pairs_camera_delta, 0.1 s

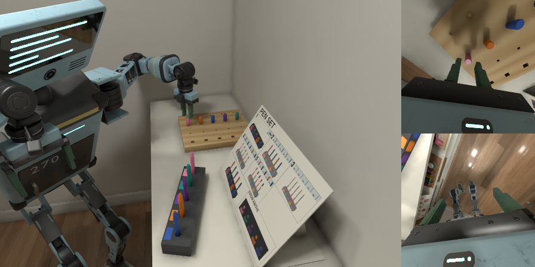R -368 105 648, 4 84 54, -62 45 -65, 110. L -61 -88 1246, 4 84 54, 74 34 -58, 32. Base. Camera 1489, -4 -84 -54

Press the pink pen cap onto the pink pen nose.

R: position x=+0 y=+0 z=+0 | L: position x=+0 y=+8 z=+5 rotation rx=+0.1 ry=+0.1 rz=+0.0 | base forward=+0 left=+0 turn_left=+0.0
